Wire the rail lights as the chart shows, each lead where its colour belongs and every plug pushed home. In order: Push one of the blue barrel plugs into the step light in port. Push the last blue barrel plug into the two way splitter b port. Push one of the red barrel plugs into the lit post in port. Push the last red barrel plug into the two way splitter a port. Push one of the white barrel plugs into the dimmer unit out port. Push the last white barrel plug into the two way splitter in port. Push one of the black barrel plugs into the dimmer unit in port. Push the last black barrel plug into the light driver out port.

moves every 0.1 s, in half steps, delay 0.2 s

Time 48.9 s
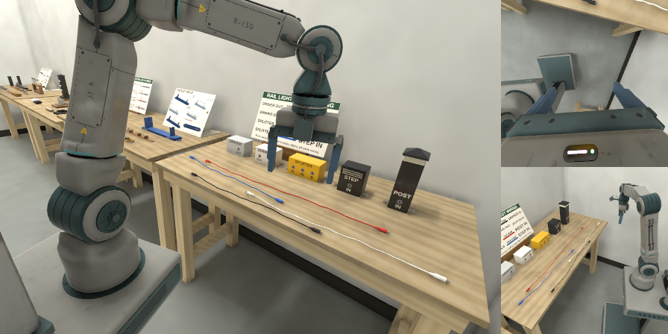C524 R525554365501600500593499463110e438482377

hold
B501500497
B502500489
B504500477
B505500465
R500500498 B507500455
R500500498 B509500446
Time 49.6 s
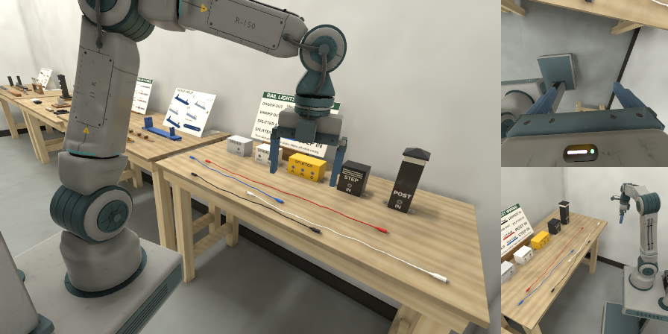C524 R527554358501600500590499456110e441482377

B511499438
R502500500 B511499431
B512499427
B513499424
R500500500 B514499421
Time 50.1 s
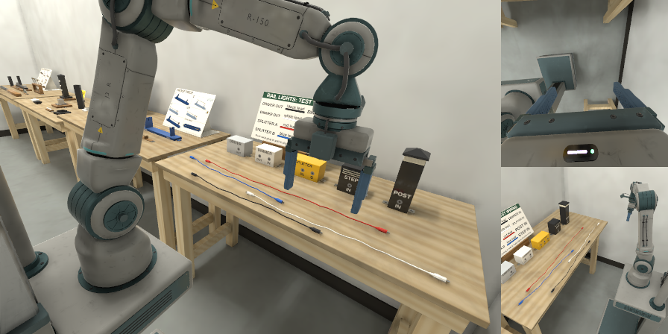C524 R530554337501600500578500438110e451482374

B513499420
B513499421
B513499424
B512499428
B511499435
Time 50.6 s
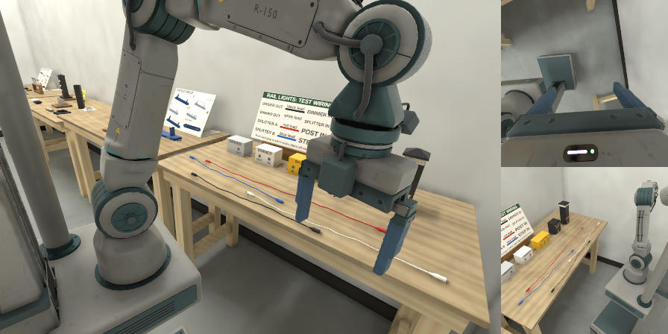C524 R527554310501600500557500418110e461482369

B510499442
B508499451
R500500502 B506499461
B505499472
R500500502 B503500482
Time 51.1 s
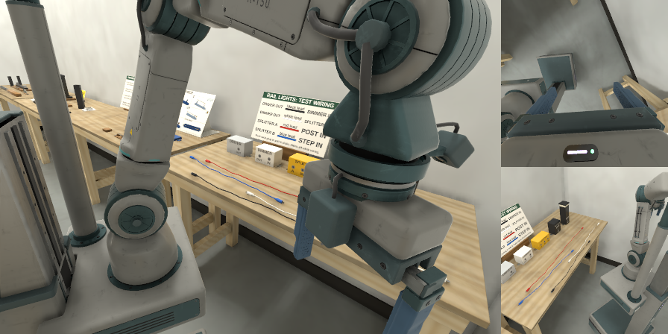C524 R519554291501600500537500407110e468482363

R502500502 B502500494
B510500506
B525500518
B538501529
R508502506 B543501534
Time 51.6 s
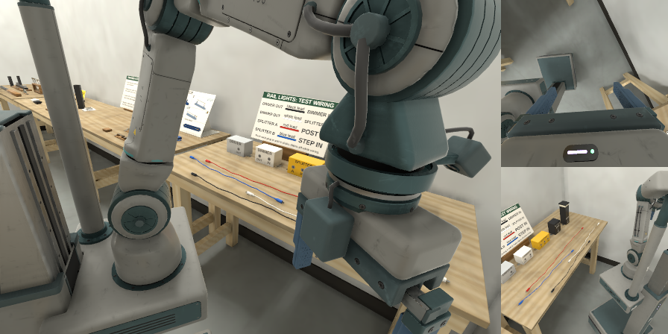C524 R523554293501600500537500407110e473482364

B538501530
B525500518
R496498496
R494498494
hold
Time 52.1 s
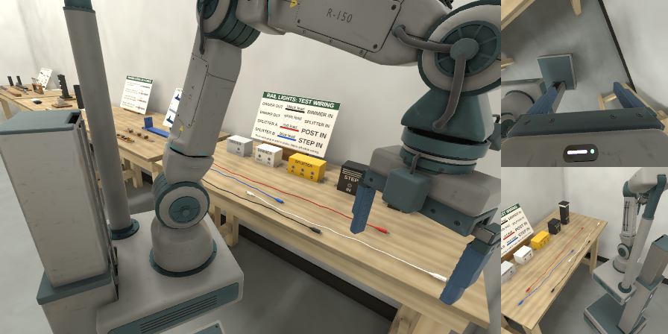C524 R544554308501600500545499411110e487482375

hold
hold
hold
hold
hold
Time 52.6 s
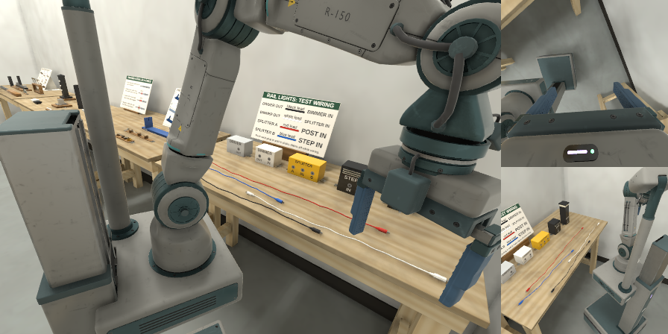C524 R543554307501600500545500410110e487482374

hold
R500506500e500506500
R500520500e500520500
R500536500e500534500
R500546500e502542500
R500552500e502544500
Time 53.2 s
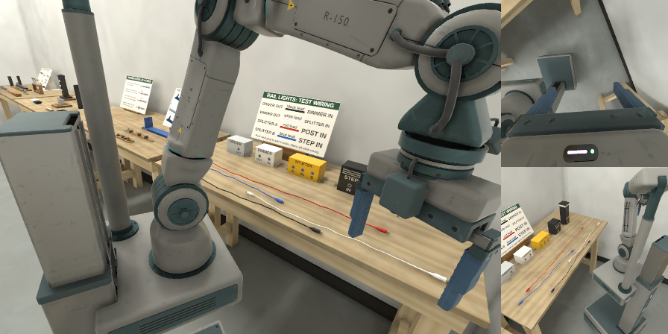C524 R543559307501600500544500410110e487486374

R500550500e502544500
R500542500e500542500
R500538500e500540500
R500538500e500540500
R500540500e500540500
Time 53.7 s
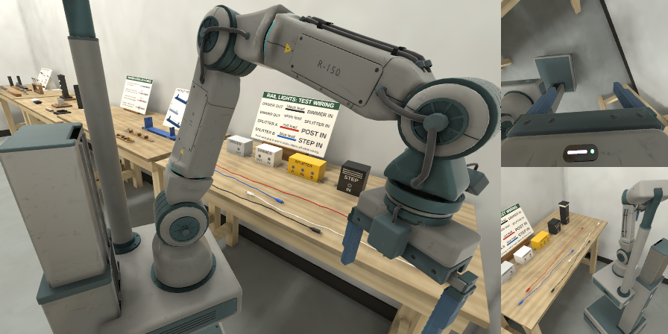C524 R543571307501600500544500410110e487497374

R500538500e498540500
R500526500e496540498
R500510500
hold
hold
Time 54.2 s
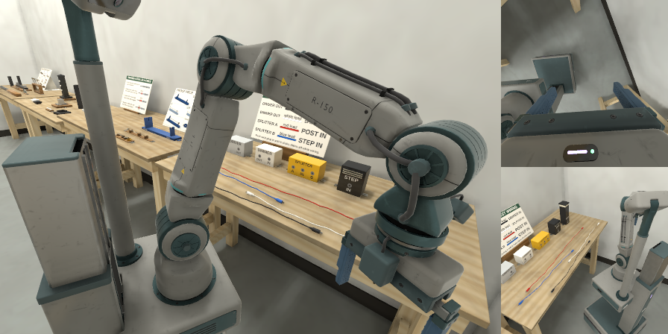C524 R544579307501600500545499410110e486507374

hold
R500502500
R498502504500502500460
R498506526502506498460
R495512554502512496460
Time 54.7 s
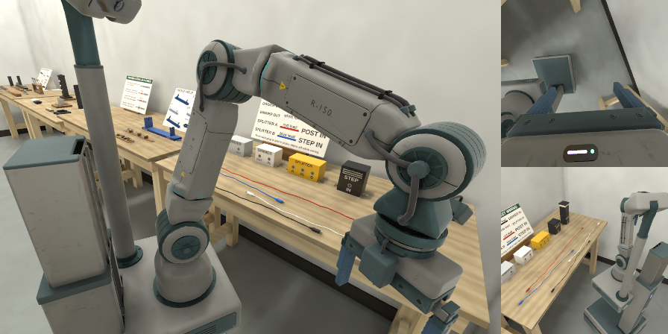C524 R543579308501600500544499410100e486507374

R492516577502518494462
R491520587504520492500e365488416
R489522593503522490500e374502403
R490520599503524490500e404510431
R492520603501524490500e432512462
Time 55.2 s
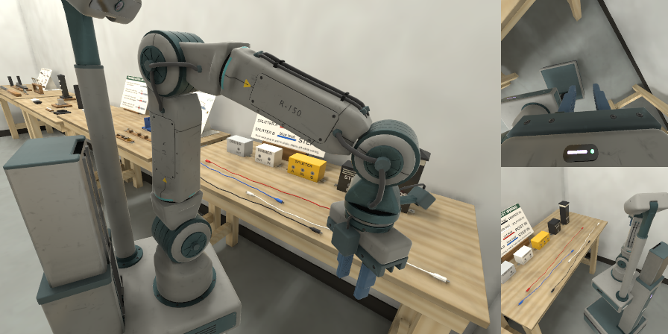C524 R541584331508600502527499404032e459504360

R492520603501524490500
R492520601503524490500
R492520601503524490500
R492522601501524490500
R490522601501524490500
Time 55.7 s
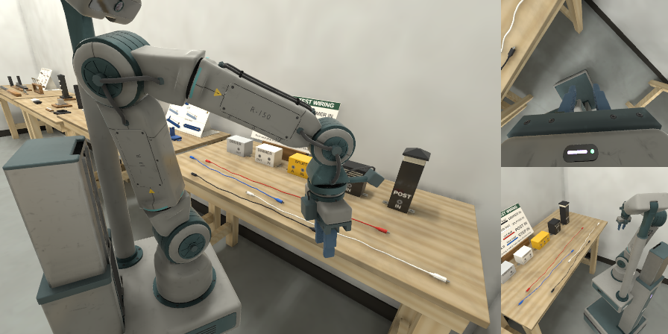C524 R539590359518598500505499400032e445506354

R492520601501522490500
R492520599501522490500
R492520599501524490500
R492520601499524488500
R492520601499524488500
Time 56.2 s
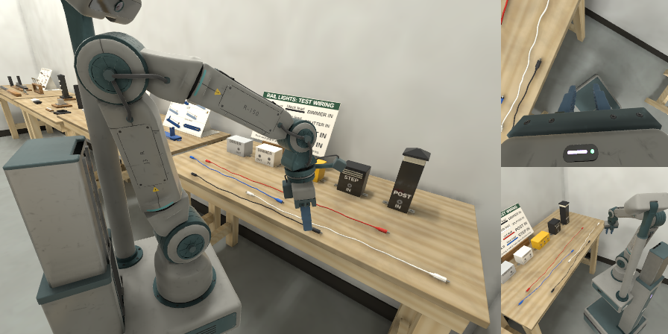C524 R537595386527596495483499401032e445505359

R490522599499524490500
R492520599499524490500
R492520599497522490500
R490520599497522490500
R490520601497524490500
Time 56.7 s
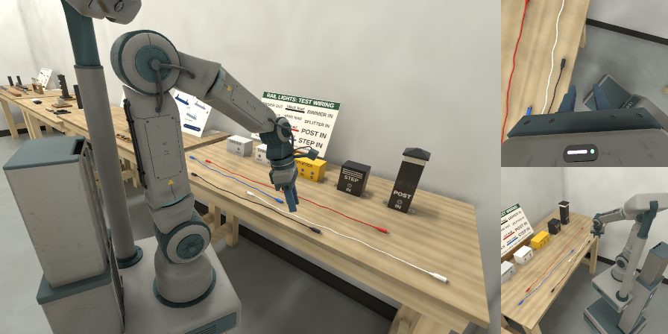C524 R534601413534593485462499407032e454503370

R490520599497524490500
R492522599497524490500
R490522597497524490500
R490524597496522492500
R489526593496522492500e553530589
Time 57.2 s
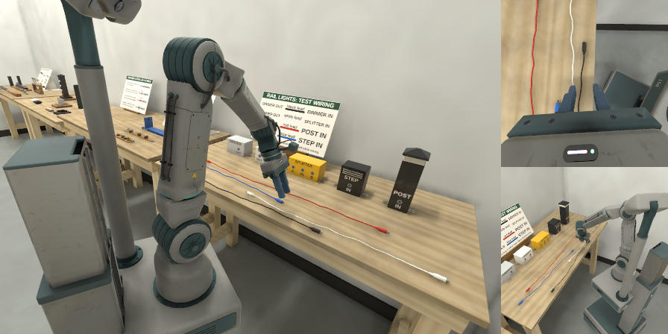C524 R532606437537590475444500417032e473505388

R491528585496520492500
R492524569498514494500
R495520548
R497510524
R498504508500500500500
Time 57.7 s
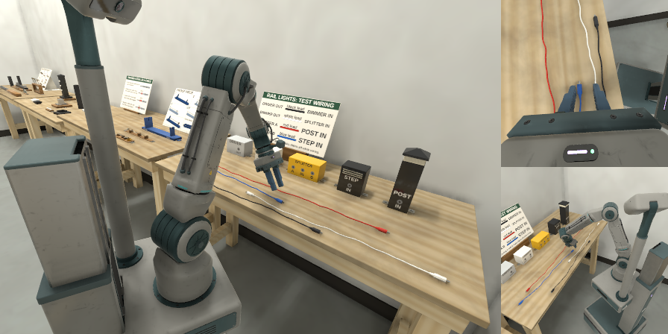C524 R530613457536587466432500427032e484513408

hold
hold
R506516500
R512536499
R514550499500502500500
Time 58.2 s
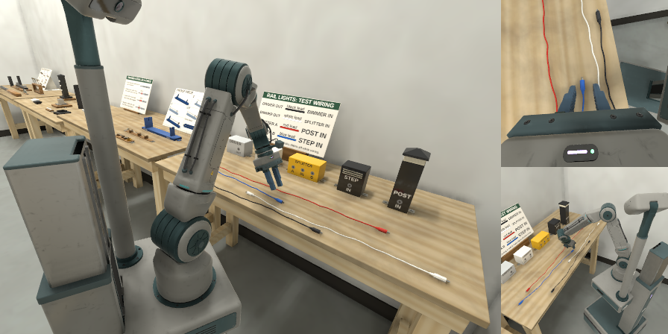C524 R530615458537587466432500427032e485514410

R514552497
R512544495
R508532496
R502516496
hold
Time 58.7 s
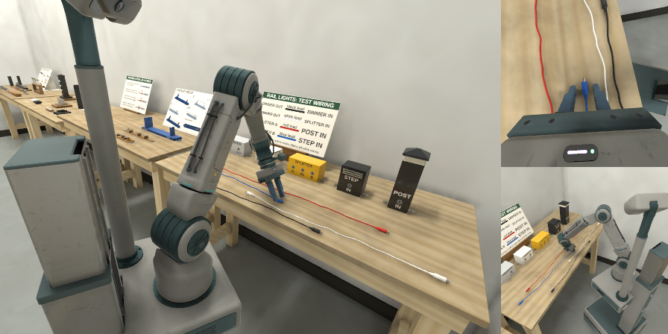C524 R533627458536587465431500427032e489518415

R500500500
R500500500500500500468
hold
hold
hold
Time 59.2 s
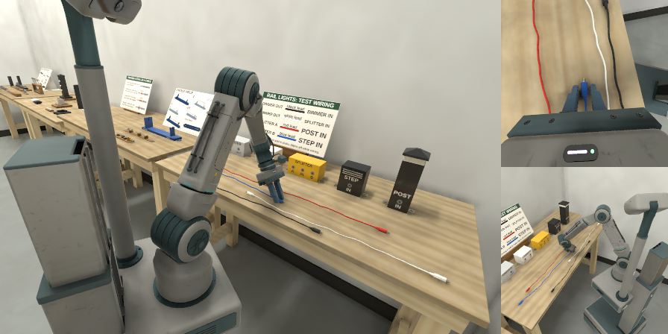C524 R533627457536587465431500427012e489518415

hold
hold
R506480502500496500500
R512460503500490500500
R520452503500480500500
R526454504500470500500
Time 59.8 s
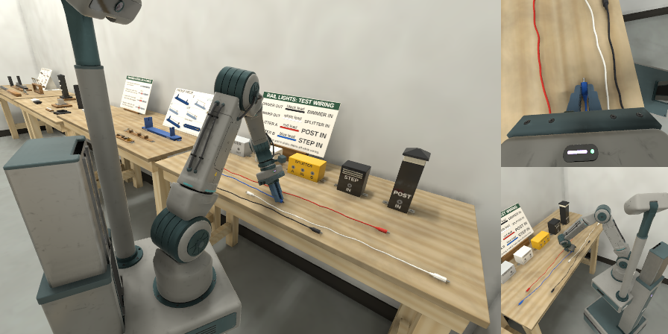C524 R534625458537587466433500426012e488517413

R535458508500466500500
R541464508500464500500
R547474509500464500500
R551480509500464500500
R553486509500464500500
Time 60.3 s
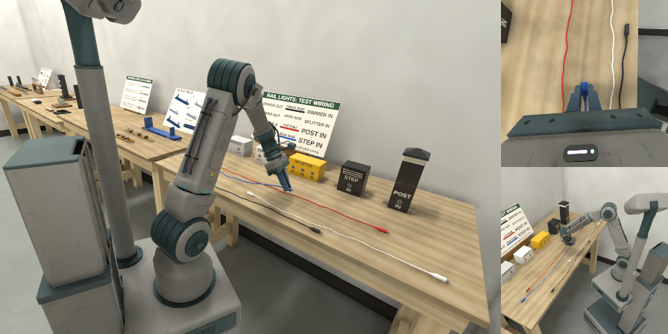C524 R544613460546587480460500408012e486513405

R555492511500464500500
R555496511500464498500
R555498511500464500500
R553498511500464500500
R553498511500464500500e529504482
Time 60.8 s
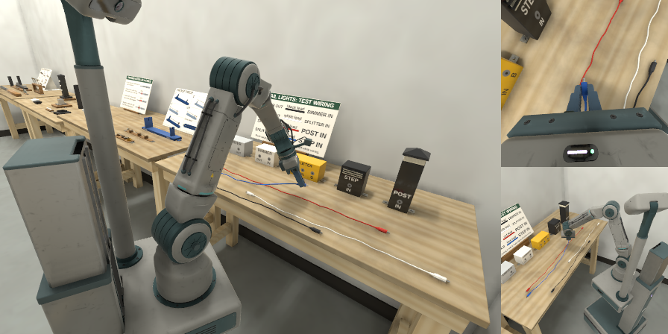C524 R557611462550587495490500401012e490513401

R553498511500464500500
R553498509500464500500
R551500511500462500500
R551500511500464500500
R551500511500464500500
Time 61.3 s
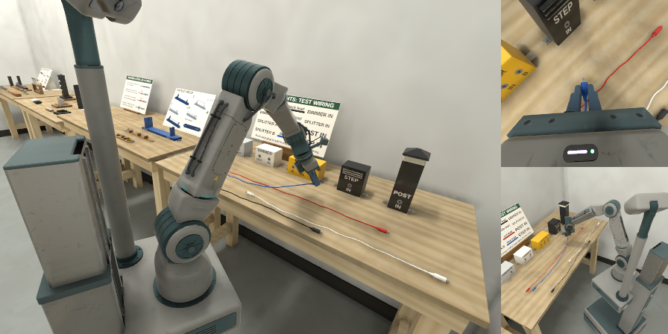C524 R573610466548587513528500404012e499515397

R551504511500464502500
R551508511500464502500
R551510509500462500500
R549512509500462500500
R547516509500464500500
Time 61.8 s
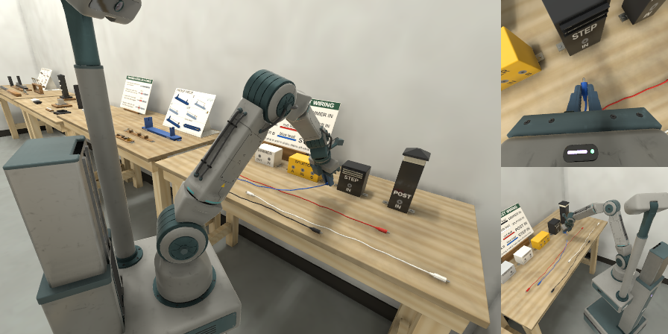C524 R587612468540587529558500419012e513521391

R545522509500464500500e570554466
R543524510500468500500
R542526506502480500500
R534524506
R518514503
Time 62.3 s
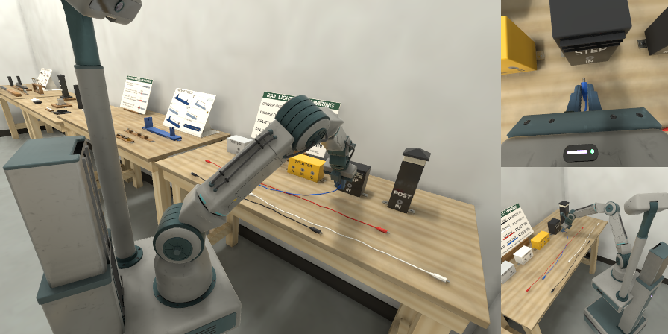C524 R598617470531587539578500438012e530535384

hold
hold
hold
R504498506
R511496509500502500500
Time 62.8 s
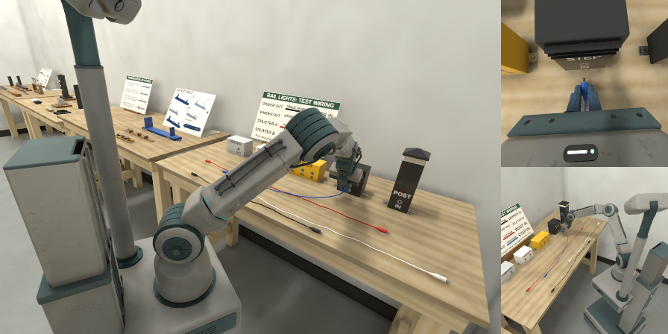C524 R602619471531587540579500439012e532537384

R513496509
R511498509
R511496511
R509498512
R509500510
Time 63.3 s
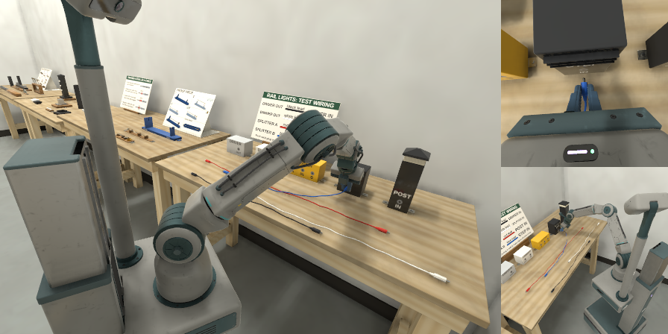C524 R605618474531587539579500438012e534539387

R509500510
R509500512
R509498512
R509498512
R511498513
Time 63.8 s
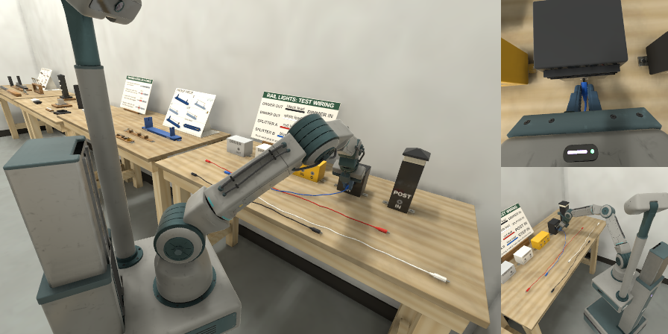C524 R607618476531587539579500438012e535542389

R511498515
R513498517
hold
R509498510
R504498508
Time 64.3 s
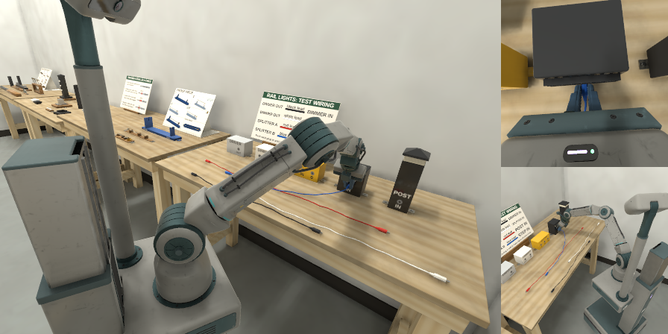C524 R608618477530588538579500438012e536544391

R500498504
R498498500
R496498498
R496498496
hold
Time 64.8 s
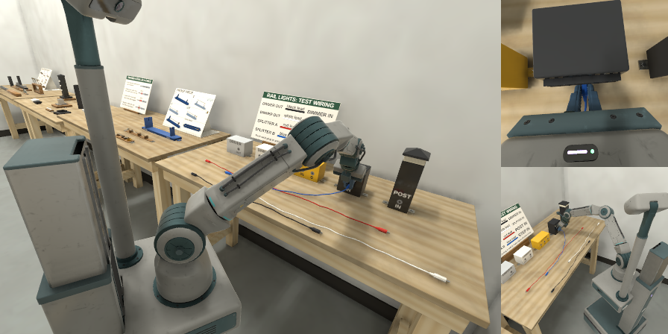C524 R608619477531587539578500438012e535542390

R496498498
hold
hold
R498498500500500500500
hold
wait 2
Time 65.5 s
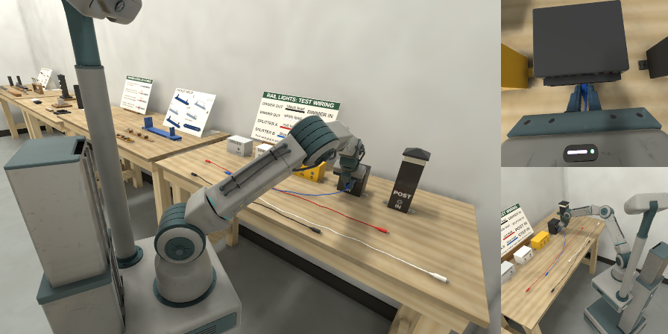C524 R608619477531586539578500438012e535542390

R500500500
hold
hold
hold
R500500498500500500520
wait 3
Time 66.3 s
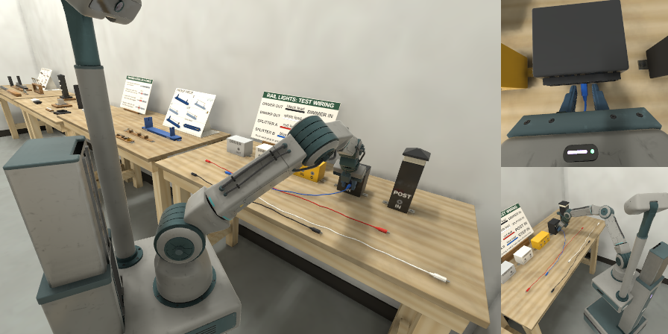C524 R608619477531586539578500438032e535542390

R498494498
R491478490
R481462481500498502500
R466456470500490502500
R452460471500482500500
R429474492498474500500
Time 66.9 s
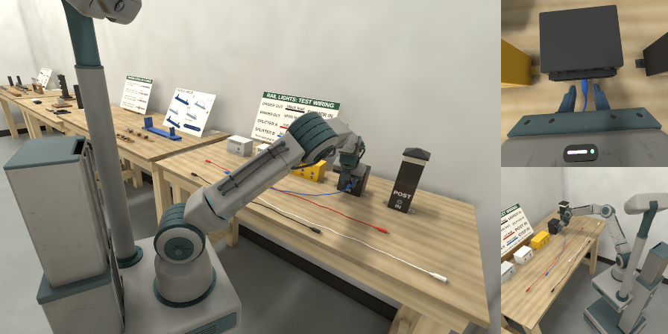C524 R604612474529587540580501440032e532537385

R411488515498468500500
R406498529500462500500
R406500531500462502500
R404502536500462502500e503502488
R402502538500462500500
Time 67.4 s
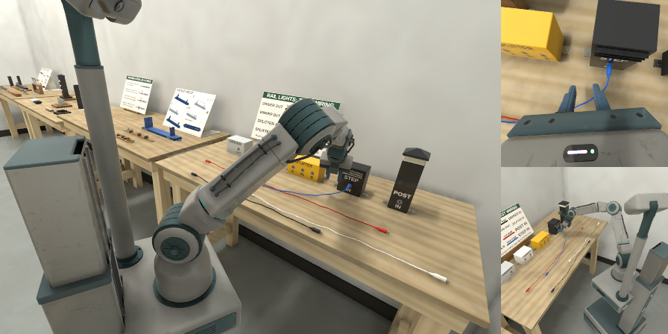C524 R584608476519586547593499464032e527531378

R404502536500462502500
R404500536500462502500
R404502534500462502500
R404502534500462500500
R404502536500462500500
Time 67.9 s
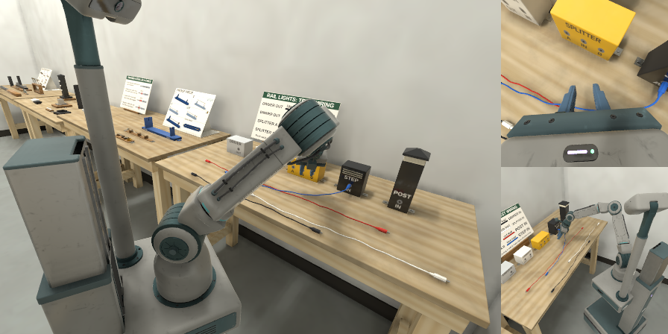C524 R557608486501587550600500498032e528532379

R404502536500462500500
R404502534500462502500e515522525
R406500531500462502500e516524531
R406500531500462500500e512520537
R404500534500462500500
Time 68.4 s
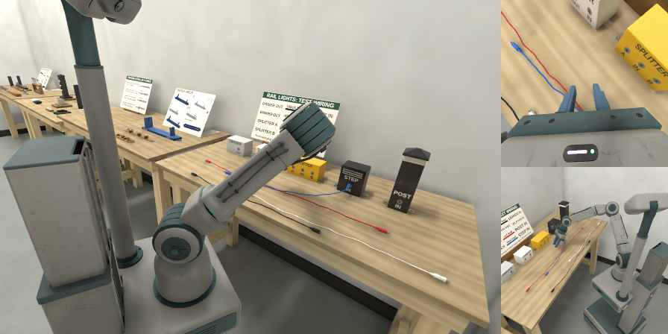C524 R531609496483586547594500534032e531536385

R406502533500462500500
R408504531500462500500
R406510529500462500500
R406516529500462502500
R412524529498464502500
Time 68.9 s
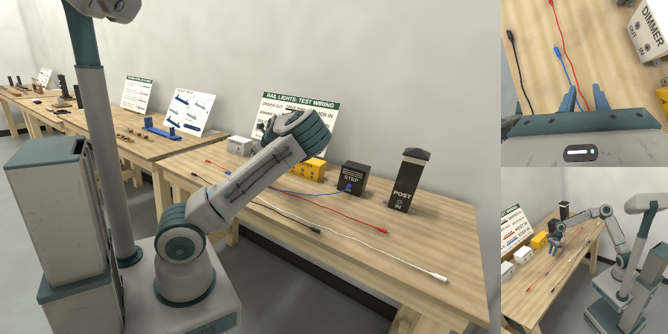C524 R503610505467587537574499567032e532541399

R419528527500468500500
R435528522500478500500
R455522515500488500500
R478512507
R492504502
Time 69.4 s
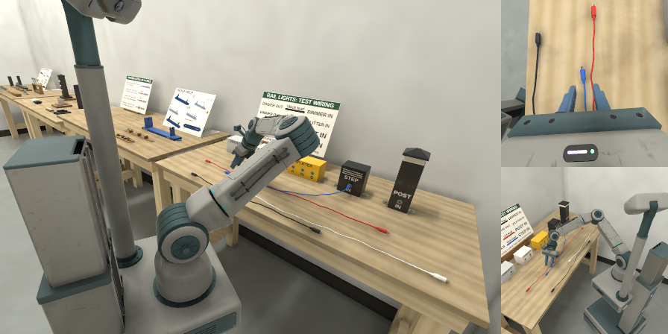C524 R484617512458587527555500584032e530548414

hold
hold
R494508504500500500486
R486518509
R485528511e501518518
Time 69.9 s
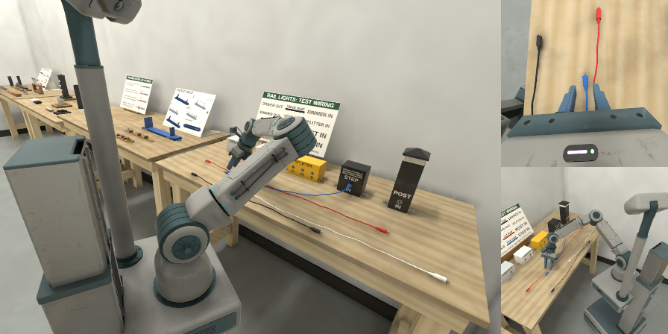C524 R482617512458587527555500584032e530549415

R486532509
R490526507
R492518504
R498510502
R502504500
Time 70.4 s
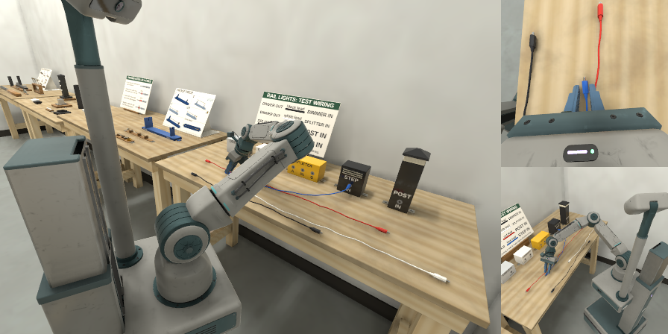C524 R479624515458587527555500584018e529552419

hold
R500498500500500500482
hold
R500500500
hold
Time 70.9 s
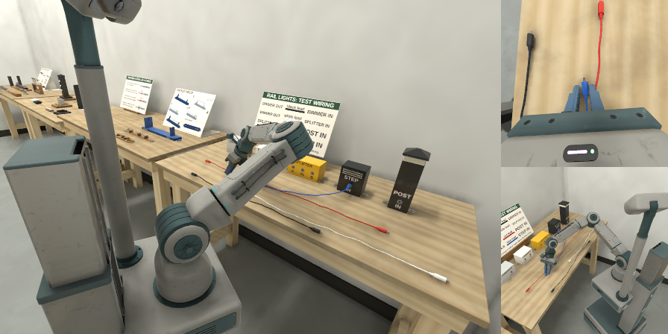C524 R479625515458587527555500584012e529552419

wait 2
R506480498500504500500
R514458497500510500500
R526446495502520500500
R536448494500530500500
R548458491500534500500
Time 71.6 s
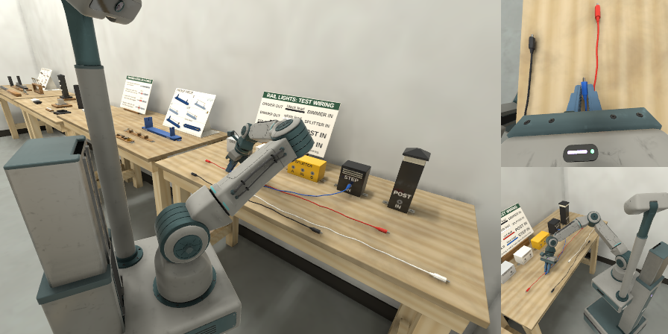C524 R481620515460587529559500581012e528547415

R555470487500536500500
R563480486500536500500
R565486486500536500500
R567494484500536500500
R567496484500536500500
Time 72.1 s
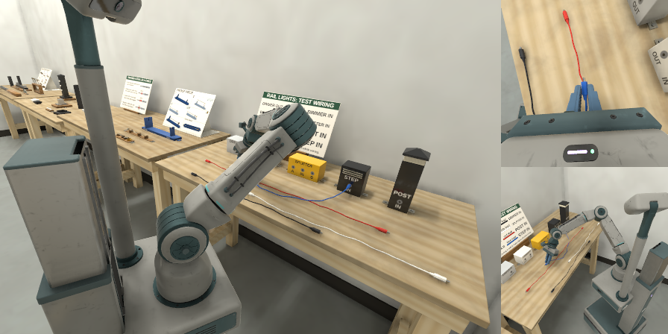C524 R497611511473587542584500554012e525536404

R567498484500536500500
R567498484500536498500
R567498484500536498500e485478479
R567498484500536500500e485482481
R569500484500536500500
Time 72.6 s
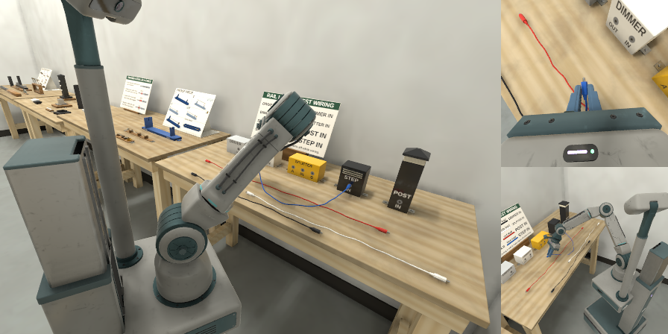C524 R515610507488587548597500523012e521529396

R567498482500536498500
R567496482500536498500
R567498482500536500500
R569498482502536500500
R567498482502536498500
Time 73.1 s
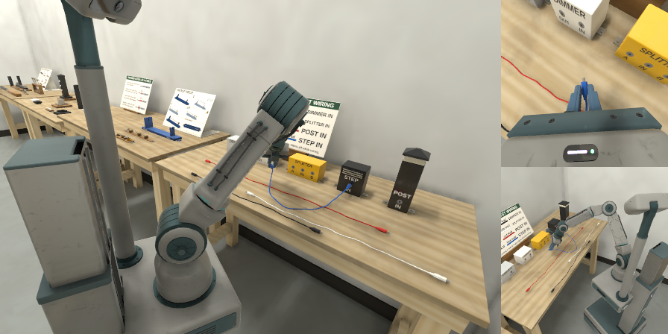C524 R532610502503587549600500493012e515524394

R567500484500536498500
R567504486500536500500
R567510486500536500500
R567512488500536498500
R566518494500534498500
